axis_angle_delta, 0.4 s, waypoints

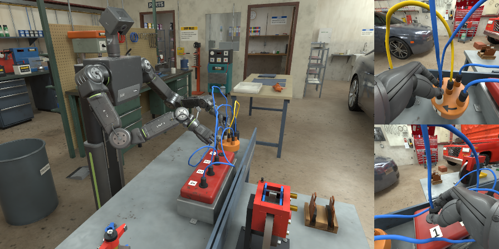R 618 -34 187, 44 52 -74, 77 -64 1, 10, tips 12 28 104, 20 50 105, 5 51 105, -8 36 47, -18 35 43. L 609 199 162, 27 -57 -78, -91 -42 -1, 0, tips 12 -31 105, 14 -44 106, 5 -37 55, -8 -35 49, -18 -35 45. Base. Camera 892 -1021 647, -37 86 -35, 92 38 -2

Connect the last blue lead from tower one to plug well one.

right position: 2.7 0.4 -0.5; rotation: 0.68 -0.53 -0.50 0.1; gripper: 0.0; thumb: 0.2 1.7 -0.6; index: -0.2 -1.1 -0.4; middle: -0.1 -0.6 -0.2; ring: 0.0 -0.1 0.0; little: 0.1 -0.1 0.1
left position: -0.1 0.0 0.2; thumb: 0.1 -1.1 -0.3; index: 0.2 1.0 -0.4; middle: 0.0 0.0 0.0; ring: 0.0 0.0 0.0; little: 0.0 0.0 0.0
base: 0.0 0.0 0.0
